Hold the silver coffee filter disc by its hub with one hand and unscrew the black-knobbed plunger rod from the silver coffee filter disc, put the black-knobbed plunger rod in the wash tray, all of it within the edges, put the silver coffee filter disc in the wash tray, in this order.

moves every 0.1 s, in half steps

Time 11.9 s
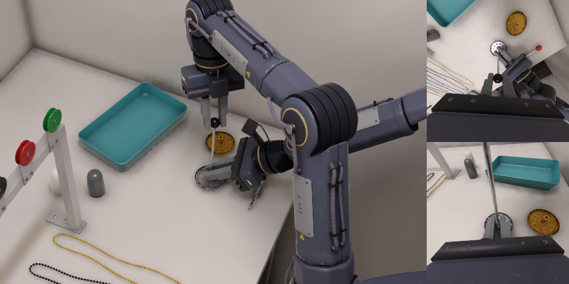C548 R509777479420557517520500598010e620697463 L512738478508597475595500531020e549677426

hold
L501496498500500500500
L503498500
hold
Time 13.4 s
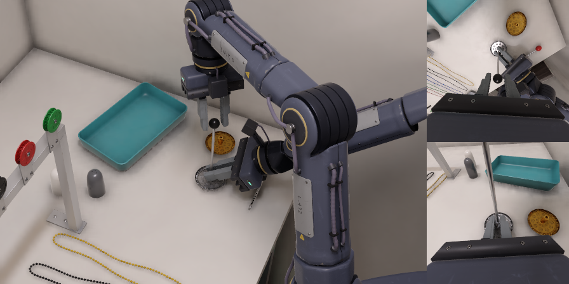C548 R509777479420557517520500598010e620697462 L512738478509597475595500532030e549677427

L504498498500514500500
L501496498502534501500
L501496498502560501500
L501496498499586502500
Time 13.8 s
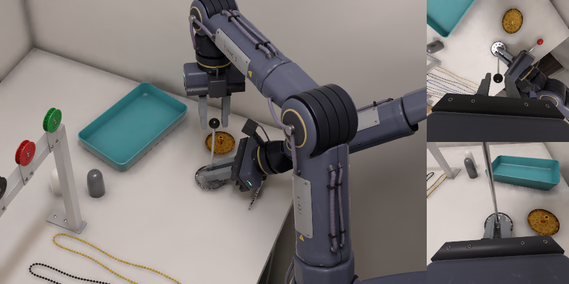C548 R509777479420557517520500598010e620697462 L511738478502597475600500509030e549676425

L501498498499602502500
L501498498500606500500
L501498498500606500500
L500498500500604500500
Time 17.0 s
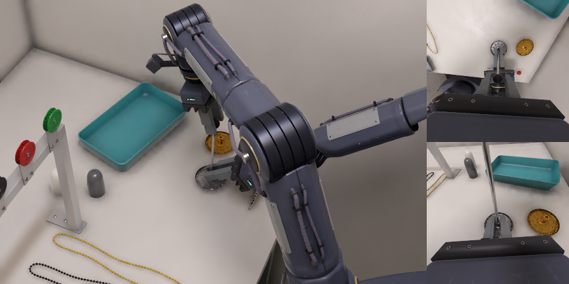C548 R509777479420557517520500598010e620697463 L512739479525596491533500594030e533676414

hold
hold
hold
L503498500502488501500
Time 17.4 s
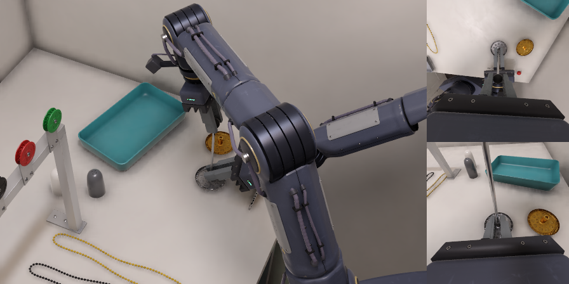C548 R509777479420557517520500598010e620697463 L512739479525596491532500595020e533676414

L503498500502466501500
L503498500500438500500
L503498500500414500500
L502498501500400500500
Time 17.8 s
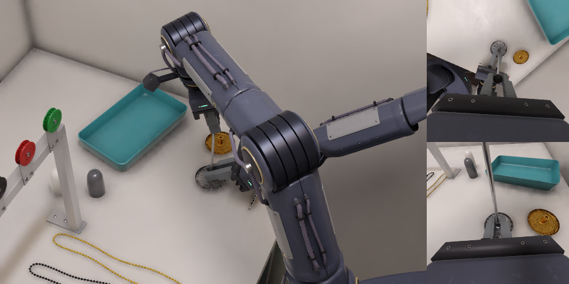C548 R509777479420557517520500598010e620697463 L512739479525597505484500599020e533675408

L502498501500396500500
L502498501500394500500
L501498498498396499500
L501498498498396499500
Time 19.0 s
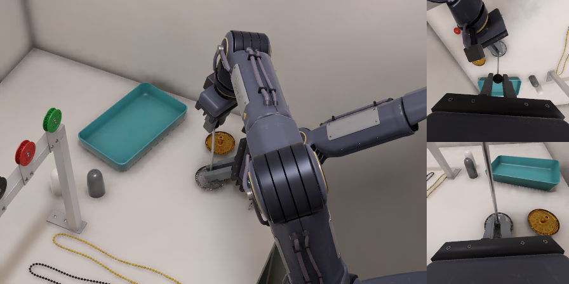C548 R509777479420557517520500598010e620697463 L511739479479597516437499422020e535672392

L502498497503396500500
L502498497503394500500
L502498497501394498500
L502498497501394498500
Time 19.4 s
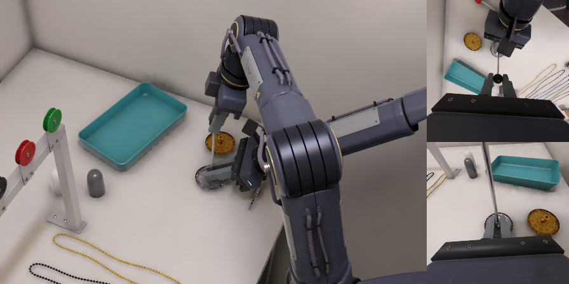C548 R509777479420557517520500598010e620697463 L511739479475597497510499400020e541672402

L502498497502394501500
L502498497502396501500
L504498498502396501500
L504498498502394501500
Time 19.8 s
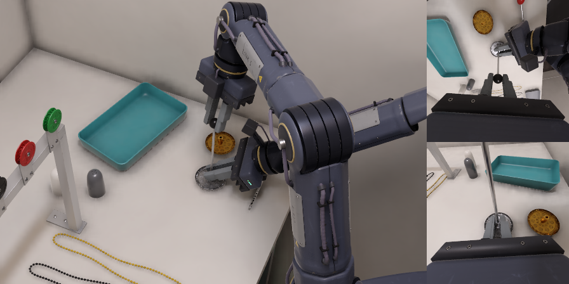C548 R509777479420557517520500598010e620697463 L511739478484597480576499435020e546673415

L504498498500396503500
L504496498500396503500
L503496500502394501500
L503496500502408501500e509512531
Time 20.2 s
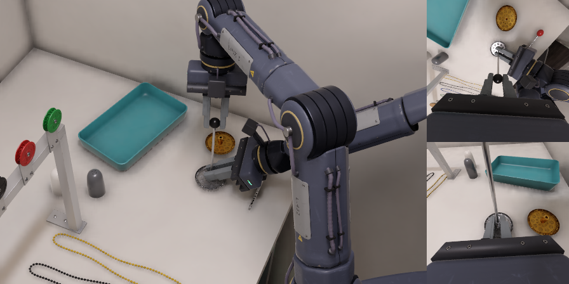C548 R509777479420557517520500598010e620697463 L512738478502597474600499505020e548676424

L503494500499428502500
L503494500499456502500
L502494497499482502500
hold
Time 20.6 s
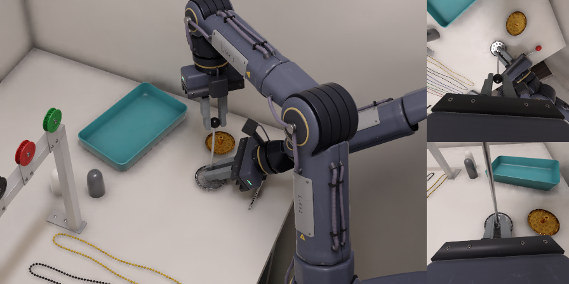C548 R509776479420557517520500598010e620697462 L512738478509596475595500532020e549677427

hold
L503498500500500500500
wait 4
L501498498
hold
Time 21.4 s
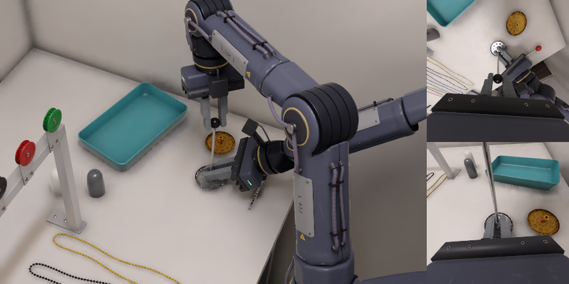C548 R509777479420557517520500598010e620697463 L512738478509596475595500532020e549677427

hold
hold
L503498500500500500510
hold
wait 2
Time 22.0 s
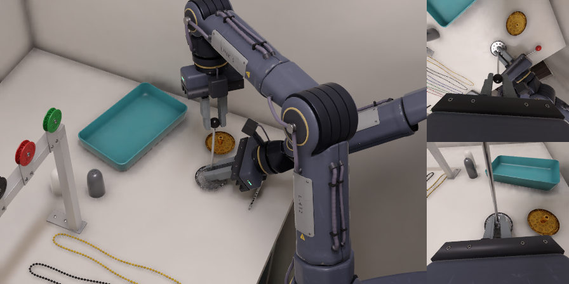C548 R509777479420557517520500598010e620697462 L512738478509596475595499532027e549677427

hold
L502498497
L502498497502506501500
L501496498502526501500
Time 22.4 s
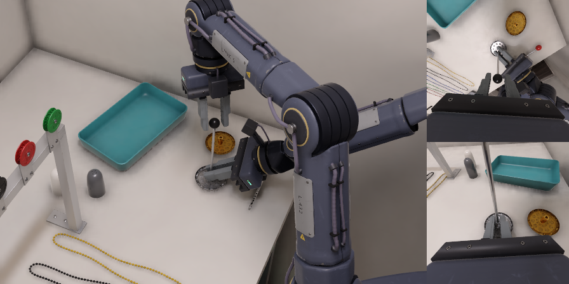C548 R509777479420557517520500598010e620697462 L512738478508597476596500528030e549677427

L501494498500550503500
L501496498499576502500
L501498498500596500500
L498498499500606500500
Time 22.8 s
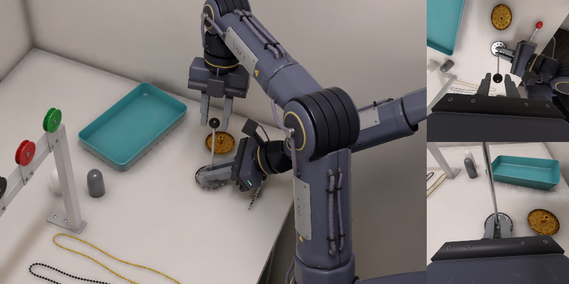C548 R509777479420557517520500598010e620697462 L511738478493597475596500471030e549675423

L500498500500606500500
L500498500500606500500
L501498498500606500500
L501498498500604500500
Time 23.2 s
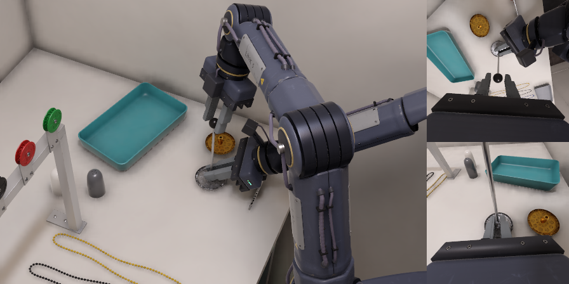C548 R509777479420557517520500598010e620697462 L511738478477597488548500412030e546672412

L502500501500604500500
L502500501500604500500
L502498501500604500500
L503498500500604500500
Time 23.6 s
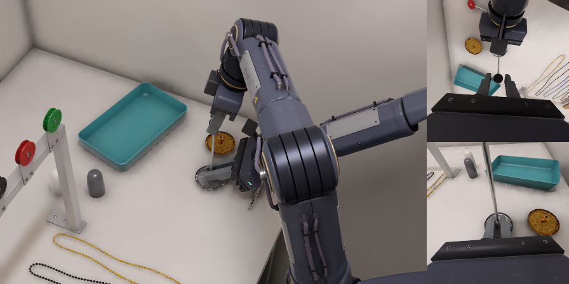C548 R509777479420557517520500598010e620697462 L511738479475597507474500403030e539672400

L503498500500604500500
L504498501500606500500
L503498500500604500500
L504498498500604500500
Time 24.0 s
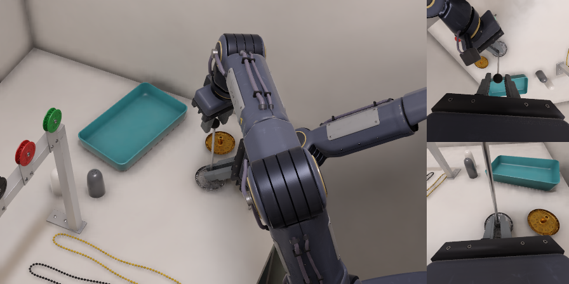C548 R509777479420557517520500598010e620697462 L511738479487597522414500448030e534673390

L506498499500604500500
L504498501500606500500
L503498500500608500500
L504500498502608501500
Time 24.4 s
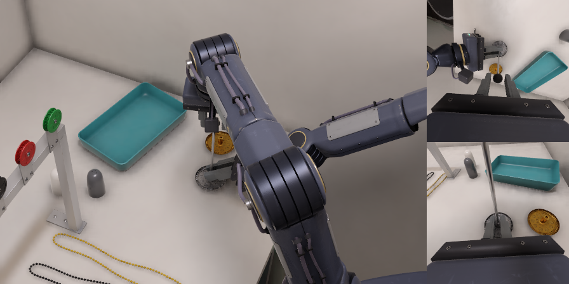C548 R509777479420557517520500598010e620697462 L512738479506597525403500522030e533673390

L504500498502606501500
L504498498500606500500
L504498498500604500500
L504500498500606500500e503506560
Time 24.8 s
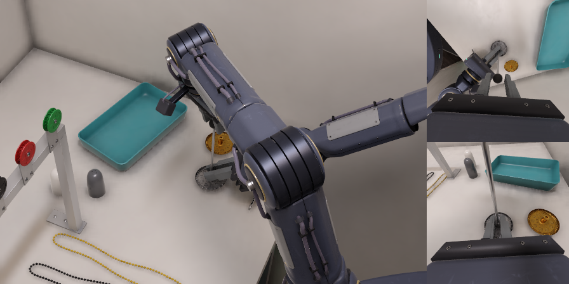C548 R509777479420557517520500598010e620697462 L512738479522597514445500583030e534673399

L504500495502606501500
L502498497502608501500
L501498496500600500500
L502500497500580500500
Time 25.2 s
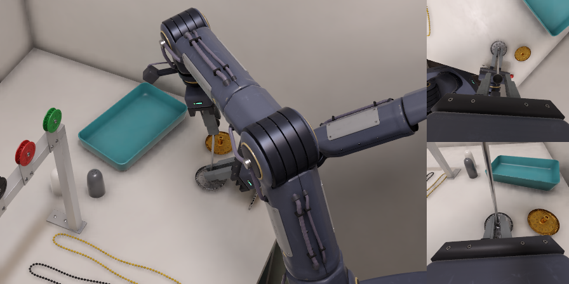C548 R509777479420557517520500598010e620697462 L512738479526597496516500599030e533675411

L502500497500556500500
L502498497500528500500
hold
hold
L503498500500500500470
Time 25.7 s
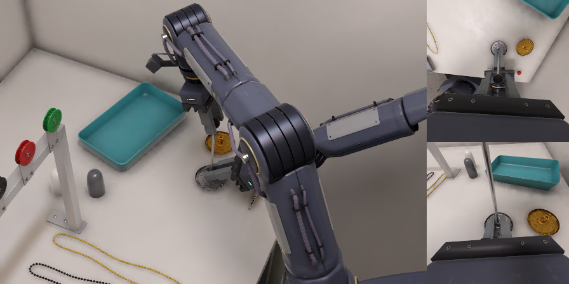C548 R509777479420557517520500598010e620697462 L512739478525596491534500594030e533676414

hold
hold
hold
L501498498502498501500
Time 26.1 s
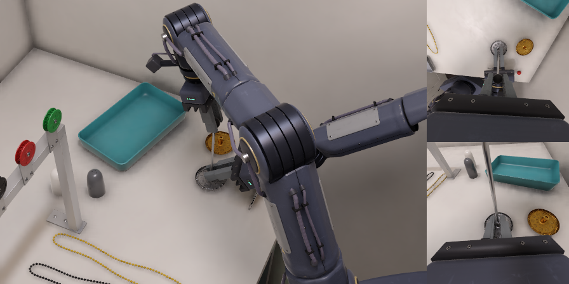C548 R509777479420557517520500598010e620697462 L512739479525596491534500594020e533676414

L501498498502484501500
L503498500499464502500
L503498500499436502500
L503498500500410500500
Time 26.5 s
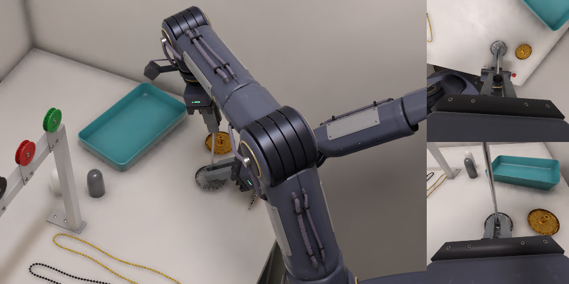C548 R509777479420557517520500598010e620697463 L512738479526597498509500600020e533675410

L501498498500398500500e510486455
L502498501500394500500
L502498501498394499500
L500498500498394499500
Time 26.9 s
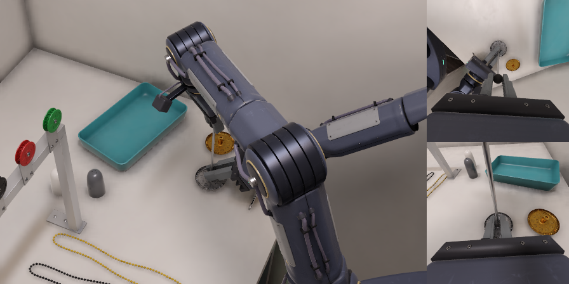C548 R509777479420557517520500598010e620697463 L512738479520597516438499579020e534673400

L501498498500394500500
L501498498500394500500
L501498498500394497500
L501498498500394497500
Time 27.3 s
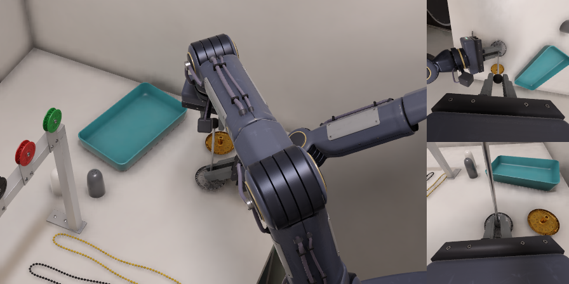C548 R509777479420557517520500598010e620697463 L511738479503597526401499515020e534673390

L501498498500392497500
L501498498501394498500
L501498498501396498500
L502498497501394498500
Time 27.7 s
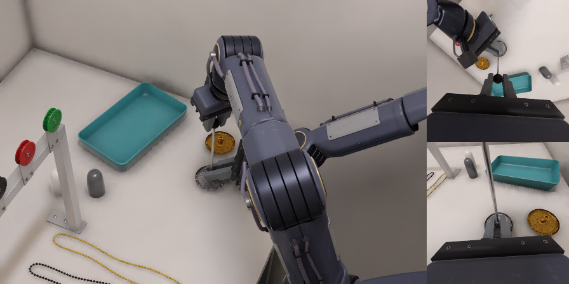C548 R509777479420557517520500598010e620697463 L511738479484597521419499441020e534673390

L502498497501394498500
L502498497501394498500
L502498497501394498500e534496555
L502498497502396501500
